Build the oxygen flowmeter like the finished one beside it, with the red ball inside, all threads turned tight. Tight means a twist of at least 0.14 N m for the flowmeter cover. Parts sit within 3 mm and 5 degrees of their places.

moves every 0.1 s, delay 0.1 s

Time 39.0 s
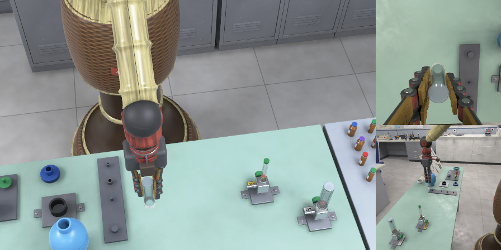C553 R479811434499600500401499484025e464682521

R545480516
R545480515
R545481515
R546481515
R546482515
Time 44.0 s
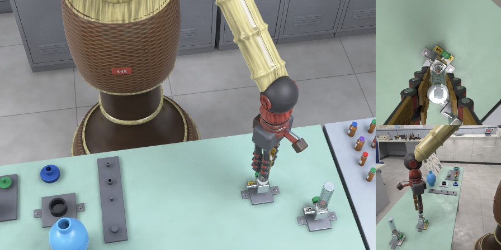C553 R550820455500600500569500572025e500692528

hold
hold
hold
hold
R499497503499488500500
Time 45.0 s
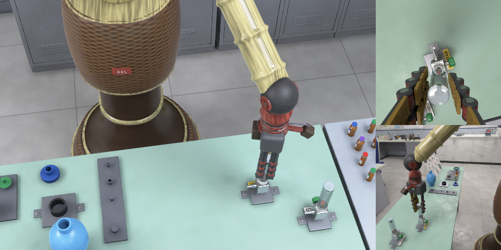C553 R550821455500600500502500600033e500692528

R498498502500444500500
R499498502500444500500
R499498501499444500500
R499498501499444500500
R499498501500444501500
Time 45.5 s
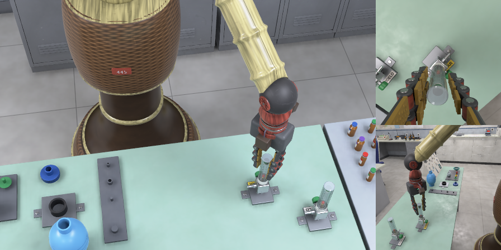C553 R549821455500600500410500543033e499692528

R499498501500444501500
R499498501500444500500
R499498501500444500500
R499498501499444500500
R499498501499444500500
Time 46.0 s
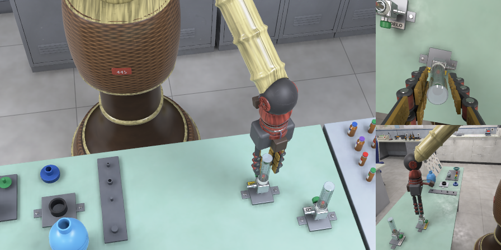C553 R549821455500600500412500452033e499692528

R499498501499444501500
R499498501500444501500
R499498501500444501500
R498498501500444500500
R498498501500444500500
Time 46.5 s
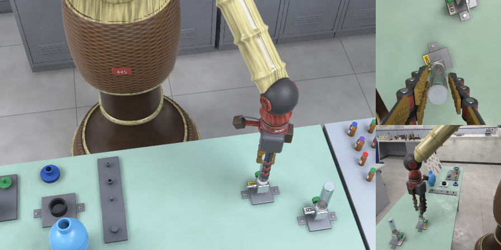C553 R549821455500600500508500400033e500692528

R499498501499444500500
R499498501499444500500
R499498502500444501500
R499498501500444501500
R499498501500444500500
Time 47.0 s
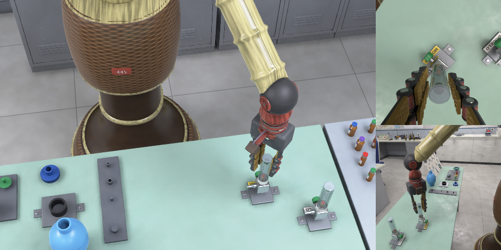C553 R549821455499600500585501447033e500692528

R499498501500444500500
R499498501499444500500
R499498502499457500500
R499498502500479500500
hold
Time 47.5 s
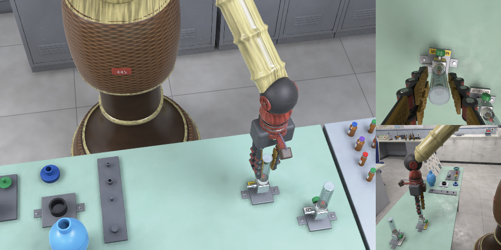C553 R549821455500600500594500534033e500692528

hold
R498498501500500500486
hold
hold
hold
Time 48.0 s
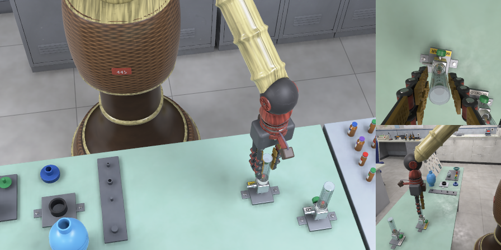C553 R549821455500600500593500536033e500692528

hold
hold
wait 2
R498498500500500500492
hold
Re504500494
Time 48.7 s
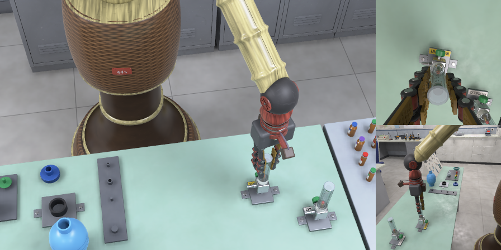C553 R550821455500600500593500536025e500692528

hold
hold
hold
hold
R498498500500523500500
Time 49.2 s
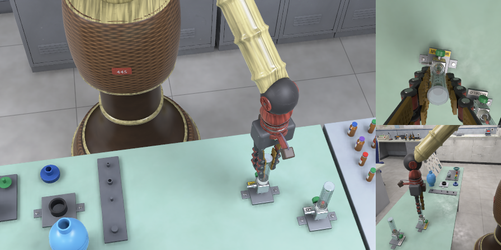C553 R550821455500600501593500536025e500691527

R498498500500547500500
R498498500500556499500
R498498501500556499500
R497498501500557500500
R497498501500557500500
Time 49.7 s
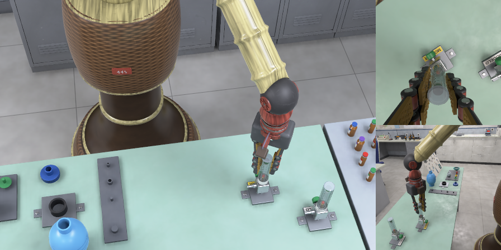C553 R550821455500600500589500454025e500691527

R497498501500557500500
R497498501500557500500
R497498501500557499500
R498498501500557499500
R498498501500557500500
